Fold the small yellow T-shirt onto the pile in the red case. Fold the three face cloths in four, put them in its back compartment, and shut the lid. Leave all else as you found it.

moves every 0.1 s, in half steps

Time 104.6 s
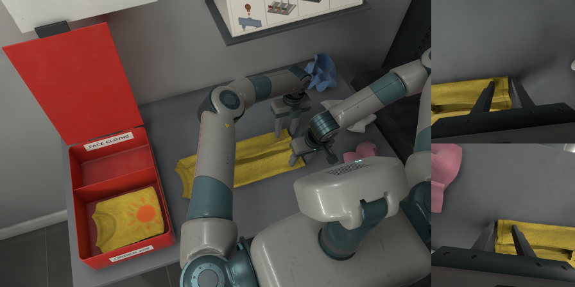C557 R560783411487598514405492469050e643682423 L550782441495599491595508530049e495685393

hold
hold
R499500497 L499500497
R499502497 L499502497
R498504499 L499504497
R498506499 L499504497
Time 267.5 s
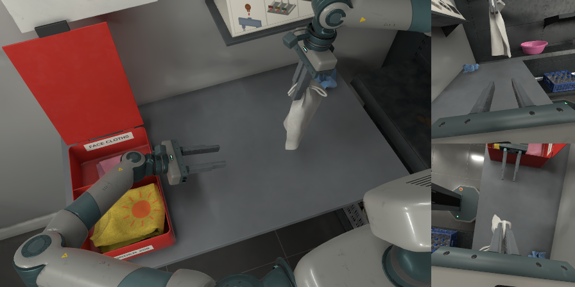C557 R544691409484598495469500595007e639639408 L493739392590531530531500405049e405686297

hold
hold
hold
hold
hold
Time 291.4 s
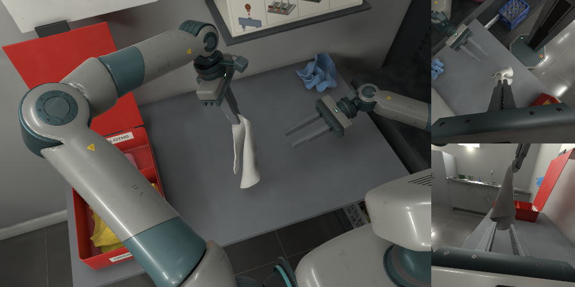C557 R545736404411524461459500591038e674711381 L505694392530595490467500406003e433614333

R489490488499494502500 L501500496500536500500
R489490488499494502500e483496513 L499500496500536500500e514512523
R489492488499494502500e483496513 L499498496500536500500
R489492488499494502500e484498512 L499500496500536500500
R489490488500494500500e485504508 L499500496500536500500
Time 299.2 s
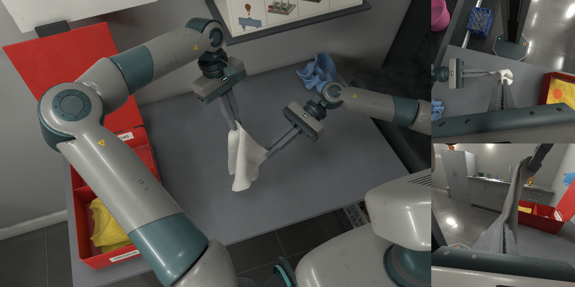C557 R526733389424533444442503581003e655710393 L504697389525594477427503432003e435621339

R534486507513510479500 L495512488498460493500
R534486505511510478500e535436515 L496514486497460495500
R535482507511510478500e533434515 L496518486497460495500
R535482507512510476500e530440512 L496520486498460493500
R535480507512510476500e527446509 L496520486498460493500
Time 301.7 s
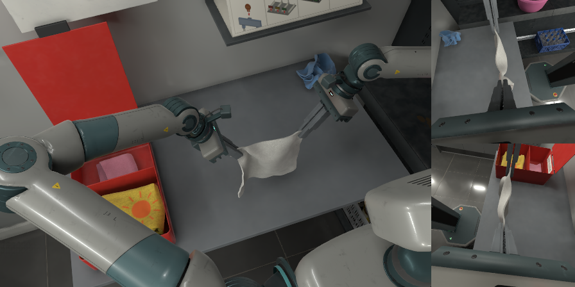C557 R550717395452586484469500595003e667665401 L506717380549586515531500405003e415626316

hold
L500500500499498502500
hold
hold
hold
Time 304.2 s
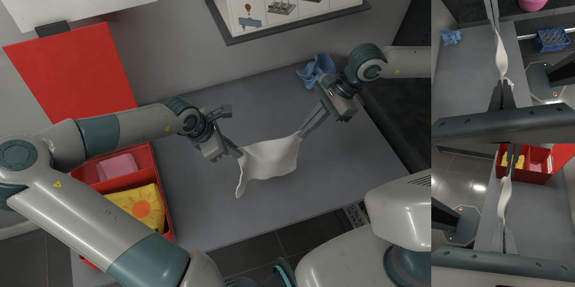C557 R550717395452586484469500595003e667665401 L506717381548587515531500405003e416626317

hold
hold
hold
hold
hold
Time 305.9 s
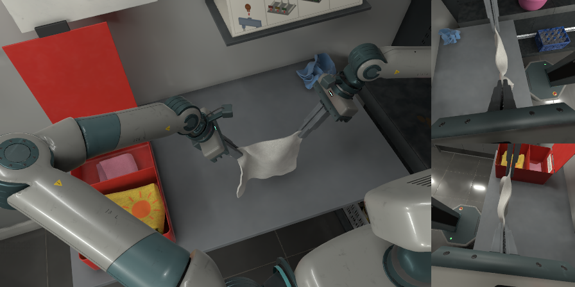C557 R550717395453587484469501595003e666664401 L506717381546587515531500405003e417625318

R505502497502500492500 L497502497496500518500
R504502499502500492500 L497502495494498519500e526480529
R504502499502500492500 L497502495494500519500
R504502499502500492500 L497502497494500519500e524492531
R504502499502500492500 L497502497494500519500
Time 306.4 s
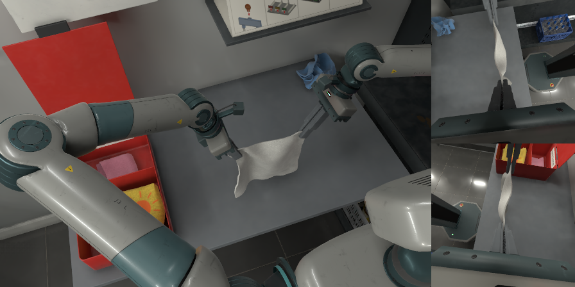C557 R551718396458589485469501595003e664663402 L505718380534593511531500405003e422620323

R504502499504502493500 L497502497496498520500
R504502499504502493500 L497500497496498520500
R505502497502500492500 L495502496494500519500
R505502497502500492500 L495502496494500517500
R504502499502500494500 L497502497496500513500
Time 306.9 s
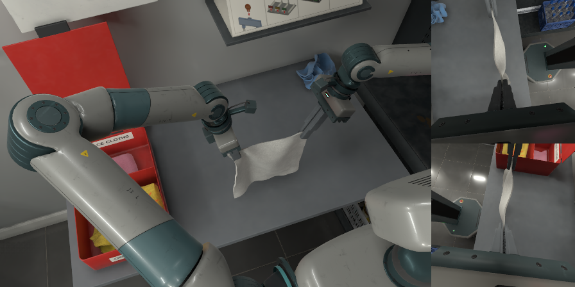C557 R552718396463592487469501595003e662661403 L504719380521598507531500405003e429615329

L499500497497500510500
hold
hold
hold
hold
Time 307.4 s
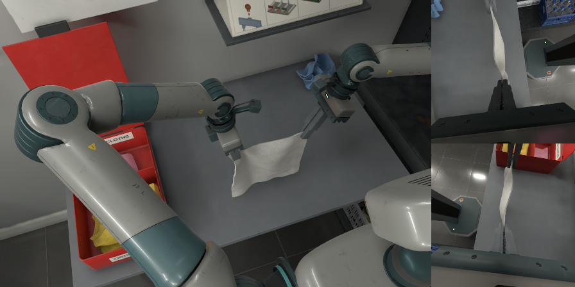C557 R552719396464593488469500595003e661661403 L504719380517598505531500405003e432613331

hold
hold
hold
R498508506 L497508503
R496518513 L494518513
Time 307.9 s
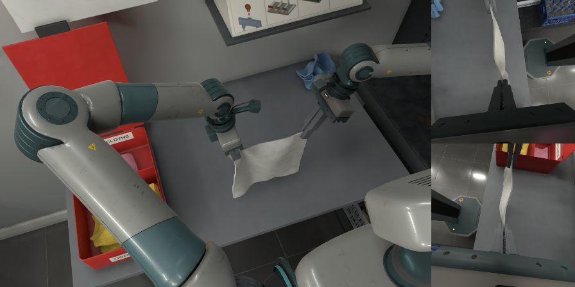C557 R552719396464593488469500595003e661661403 L504719380517598505531500405003e432613331

R492532525 L488532524
R490540532 L487542534
R489544541 L485546539
R488544542 L485544541500498500500
R485540546500502500500e477520507 L484540543
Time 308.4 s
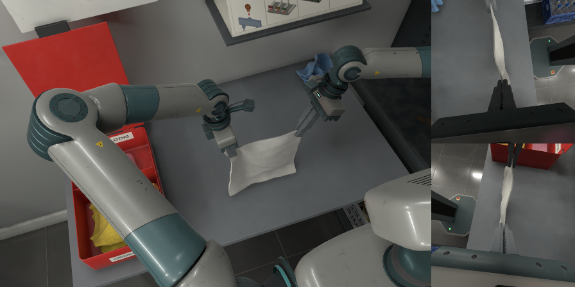C557 R550727403464592487469501595003e659666404 L501728387517598505531499405003e432620336

R485538546498502499500e470516509 L483538545498498499500
R485536548 L484536549
R484536549498500499500 L484536549498500499500
R483536551498500499500 L483534551498500499500
R482536549 L484534549
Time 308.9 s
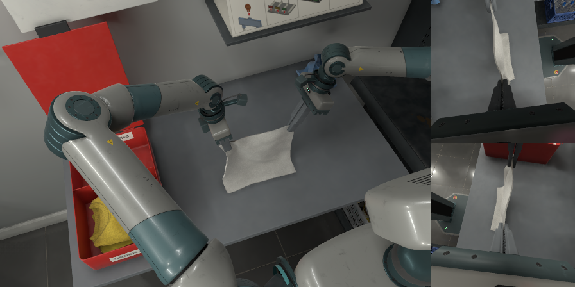C557 R546737415465592485469504595003e654670406 L497737399518598503531497405003e434629342

R483536547 L485536548
R485536548500502500500 L483538545498500499500
R485538546 L485540546
R485542546498502499500 L485542546e520544530
R483542545 L485542546
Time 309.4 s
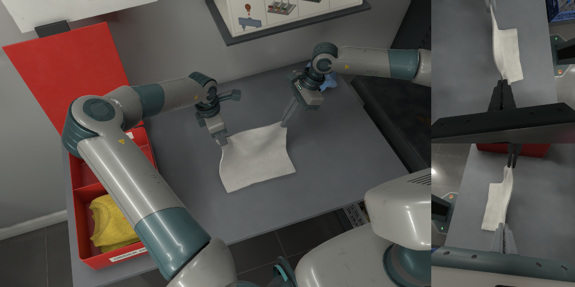C557 R543745426465592484469505595003e647675407 L494746410518598501531495405003e436638347

R485542546 L485542546500498500500
R486542544501500498500 L486542544
R486542544 L486542544
R486544544 L484542543
R486544544 L484544543
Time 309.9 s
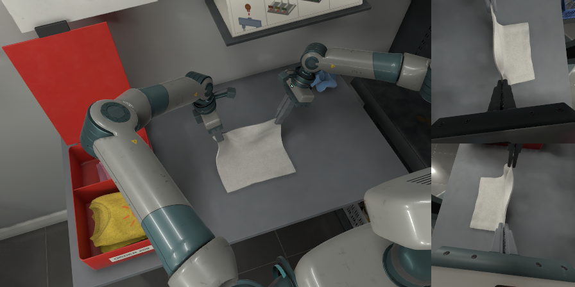C557 R540754435466593483469506595003e639680408 L491754419518598501531495405003e440648353

R486544544504502501500 L485544546502500501500
R486540544 L486542544504500501500
R486534536 L490534537
R491526527 L491524527
L493512515
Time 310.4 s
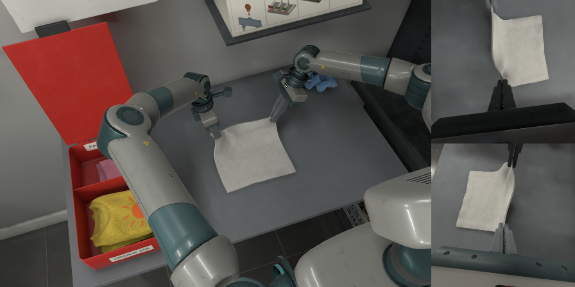C557 R537763444465593484469505595003e631685408 L488763428518598502531496405003e445657357

R499504504
R500498500502500501500 L501500498
R501498498
hold
R501498496 L501498496
R504492489502500501500 L502492488502500501500
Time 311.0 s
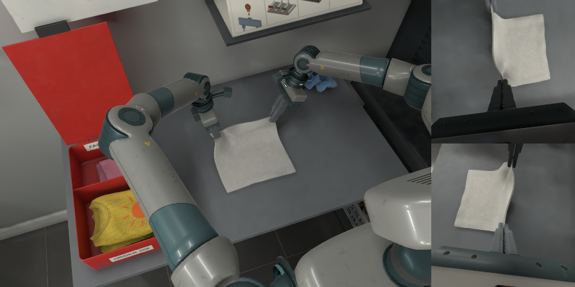C557 R537764444465593485469504595003e631685408 L488764429518598502531496405003e446658357

R507486479504500501500 L505486478504500501500
R511480466508502502500 L511480466508500502500
R514478456510502503500 L514480456510500503500
R517480449510500503500e548486494 L516480451511498504500
R517484447510500503500e546488494 L517484449510500503500e470478476
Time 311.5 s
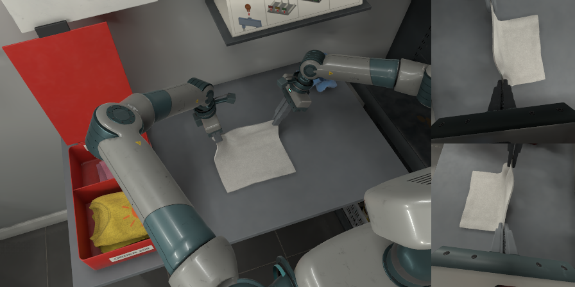C557 R539761439464593490470499595003e639683407 L489761423516598507531501405003e441651353

R515490448511500506500e545490491 L517488449511500504500e473488474
R517496449513500504500e545498489 L517494449511500504500e470500476
R517500449515500505500 L516500451516500503500e467504472
R517502449517500506500 L517504449518500504500e465520472
R517508447517500506500 L517510449518500504500e465530472
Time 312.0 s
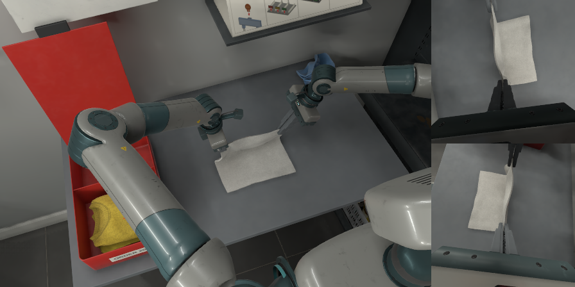C557 R543760427461592500470487595003e650682405 L493760412513598517531513406003e434649347

R515512448517500506500 L518512449519500506500e473530479
R516516451519500506500 L515514452519500506500e480526483
R515516454518500508500 L515518452521500507500e483524486
R517522455520500509500 L514522456521500507500e483538486
R514524456521500507500 L514524456521500507500e485548489
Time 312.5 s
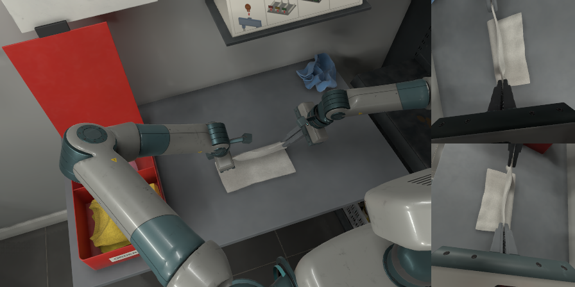C557 R546763417456589512471473592003e658686401 L496763402509595531530528409003e429655343

R514530456521500507500e516526484 L514530458521500507500e489558490
R511532459523500507500e521546475 L512532462523500507500
R510536463521500507500e522556471 L511538466521500507500
R510538468519500506500 L512540470519500506500
R509540471517500506500 L511542472517500506500e495582484
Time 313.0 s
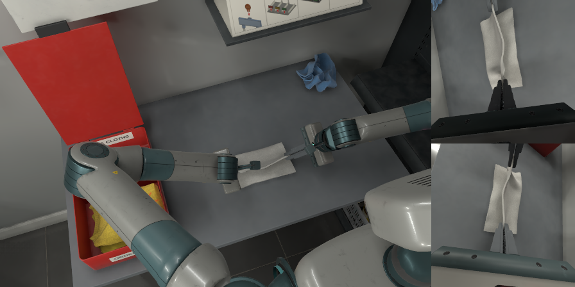C557 R549771409452584526473458587003e663696395 L499771394504589545528542414003e427668341

R508544475515500505500 L510542476516500503500e493590475
R505540478511500504500 L507538479512500502500e492580472
R503530484510500503500 L502530486510500503500
R503516490 L501518492
hold
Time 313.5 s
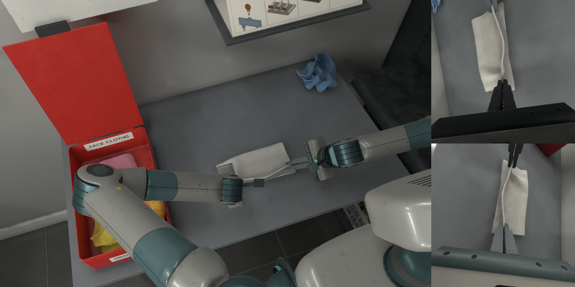C557 R550779405450580532474451583003e665704390 L500779390502585552527550417003e426682337

hold
hold
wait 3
R500498500
R499498502 L501498498
hold
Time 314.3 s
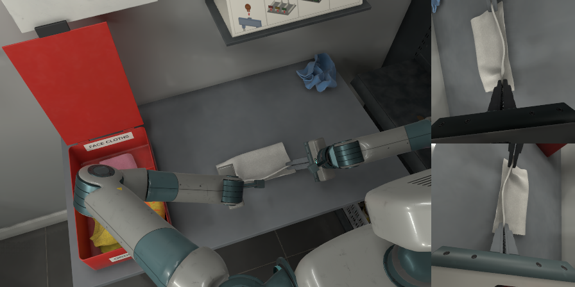C557 R550779406450580532474450583003e666704390 L500779390502585552527550417003e426683337

hold
hold
R501498498500500500513 L501498498500500500513
hold
hold
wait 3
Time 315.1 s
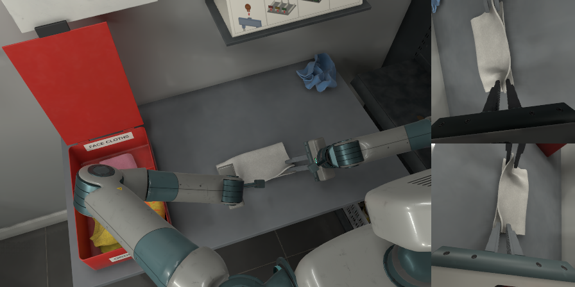C557 R550779406450580532474450583016e666704390 L501779390502585552527550417016e426683337

R518498502 L480498489
R536496505500500500503 L460496481
R556488514497502497500 L448488479498504499500e457484450
R565478521494502494506 L453478483492508499506e453474449
R566458530487502489500 L465458493484516499500e466442470
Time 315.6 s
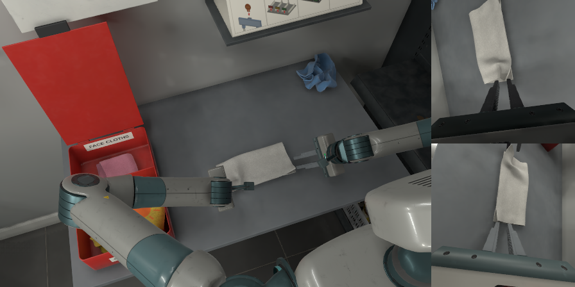C557 R559777408452582531473453584022e672700389 L493777387503587550524547415022e420681330

R561442532482502486503 L477442499477520499503e482410496
R554436534478502484500 L489436501475524500500
R552442534480504483500 L498440499476526503500
R552452534484504484500 L508446502479530508500
R553462532488504486500e510444507 L519454506483534513504
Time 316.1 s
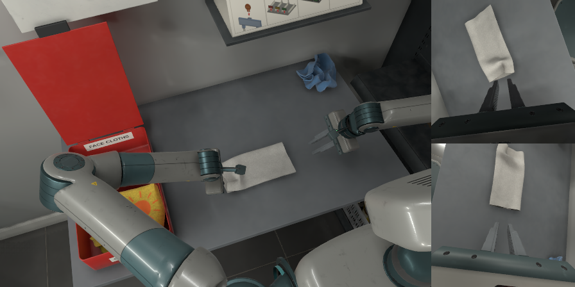C557 R571765416462590520471468590025e678683392 L491765388509594533506533406029e418661331

R555470532490502486500 L534460513485536514500
R557474533490502486504 L543464518486536517500
R555476532492502487500 L553466525486536517500e575438575
R553478532492502487500 L560468530486536517504e586444578
R553482530492504487500 L565472532487536515500e593452576
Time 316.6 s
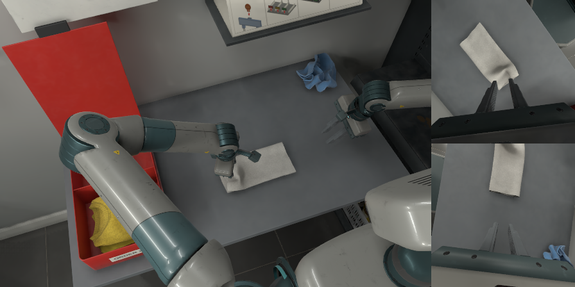C557 R581761423471594515470476592029e681675391 L500758392506597523480523405033e432647345

R553482530492504487500 L567476532487536515500
R550484527492504487500 L567480534487536515500
R546484525494502487504 L565484534487536515503
R542484526494502487500 L564488531489536515500
R538484525495502488500 L560494530489538513500
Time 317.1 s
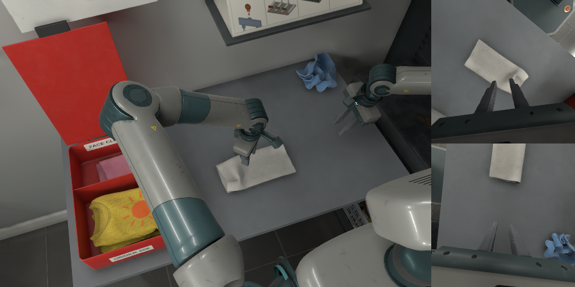C557 R593757430480598509470485594033e682671391 L516754401498599511450509414036e451641359

R536484526497502489500 L558498527491538510500
R534486524497502489500 L555502526489538507500
R534484526499500489500 L555506526490538505500
R532484525499500491504 L555510526490540505503
R530486524501500492500 L555516526490540505500
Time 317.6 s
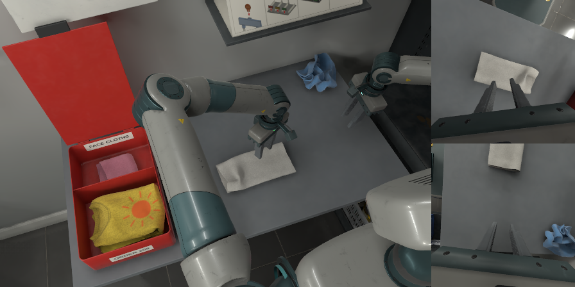C557 R601755436488599508470489595037e682668391 L528756407495600504427499431039e466645367

R528488524501500492500 L557516527490540505500e578532532
R527488521501500490500 L555522524489540507500
R527488521501500490503 L555524524491540508500
R525488521501500490500 L555530524492540506500
R521490519499500491500 L555532526492538506503
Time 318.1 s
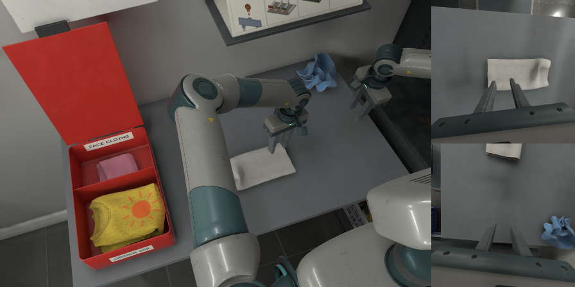C557 R607753441494599508469490595040e682666392 L540761413490600498411490456039e482652372

R516492516500500494500 L546528521492532504500
R511494512500500494500 L535522515495524503500
L521512507
hold
hold
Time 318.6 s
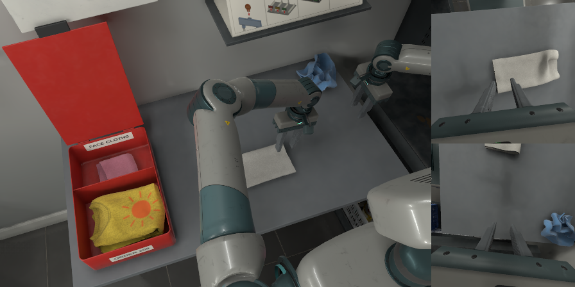C557 R609752443497600508469492595040e680666393 L546765416488599496406488469042e492659374

L499498497
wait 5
L497498497
R497496495
Re494492504 L496498499
hold
